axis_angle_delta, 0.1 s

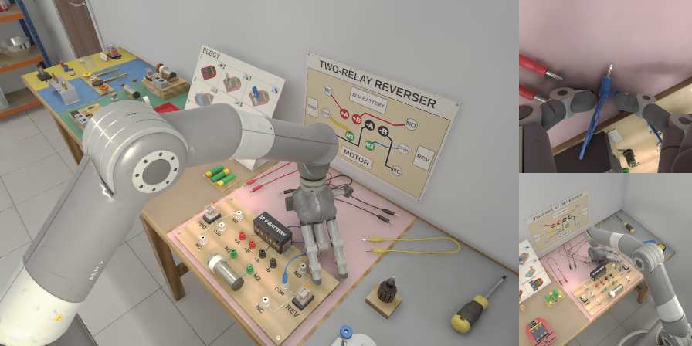R 662 -103 856, -10 -15 -98, -54 -82 17, 19, tips 0 -23 157, 30 120 161, 0 19 159, -30 119 162. Base. Camera 212 -388 1553, 52 54 -66, 70 -72 -3

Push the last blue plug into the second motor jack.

position: 0.0 -0.1 -0.5; rotation: -0.85 0.33 -0.41 0.1; gripper: 1.8; thumb: 0.0 0.0 0.0; index: 0.0 0.0 -0.1; middle: 0.0 -0.2 0.0; ring: 0.0 0.1 -0.1
base: 0.0 0.0 0.0
